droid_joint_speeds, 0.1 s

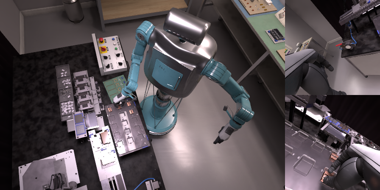R joints -5 13 -25 113 -22 -78 74, 385 -193 311, 13 15 -98, 76 -65 0, 3, tips 15 33 124, 16 60 125, 6 43 74. L joints -29 40 61 136 68 -92 1, 265 465 555, 0 0 -100, -100 -1 0, 39, tips 15 -10 124, 15 -84 125, 6 -44 74. Torso joints 449. Base. Camera 783 209 1634, -39 -22 -89, -58 81 6

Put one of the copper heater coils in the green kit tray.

[-0.02, -0.01, 0.02, -0.04, -0.01, 0.05, 0.00, 0.97, 0.000, 0.000, 0.000, 0.000, 0.000, 0.000, 0.000, 0.000, 0.000, -0.01, -0.02, -0.01, 0.00, -0.02, 0.01, -0.01, 0.59, 0.000, 0.000, 0.000, 0.000, 0.000, 0.000, 0.000, 0.000, 0.000, 0.006, 0.000, 0.000, 0.00]
